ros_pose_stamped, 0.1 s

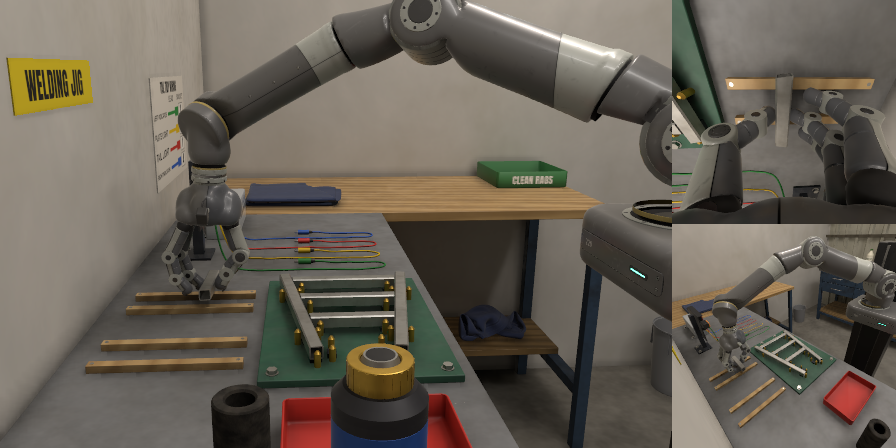R 724 -312 52, 6 0 -100, 100 -2 6, 15, tips 0 -22 176, 30 33 178, 0 16 179, -30 34 178. Base. Camera 548 740 417, -5 -97 -25, -100 5 0
pose: {position: {x: 0.7243, y: -0.3121, z: 0.0516}, orientation: {x: 0.715, y: 0.698, z: 0.019, w: 0.020}}
gripper: {position: 0.0150}
thumb: {thumb_x: 0.0000, thumb_y: -0.0224, thumb_z: 0.1759}
index: {index_x: 0.0303, index_y: 0.0332, index_z: 0.1780}
middle: {middle_x: 0.0000, middle_y: 0.0159, middle_z: 0.1786}
ring: {ring_x: -0.0303, ring_y: 0.0337, ring_z: 0.1779}
base: {forward: 0.0000, left: 0.0000, turn_left: 0.000}

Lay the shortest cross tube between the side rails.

pose: {position: {x: 0.7172, y: -0.3060, z: 0.0704}, orientation: {x: 0.754, y: 0.657, z: 0.018, w: 0.021}}
gripper: {position: 0.0002}
thumb: {thumb_x: 0.0000, thumb_y: -0.0148, thumb_z: 0.1733}
index: {index_x: 0.0303, index_y: 0.0327, index_z: 0.1780}
middle: {middle_x: 0.0000, middle_y: 0.0044, middle_z: 0.1741}
ring: {ring_x: -0.0303, ring_y: 0.0338, ring_z: 0.1778}
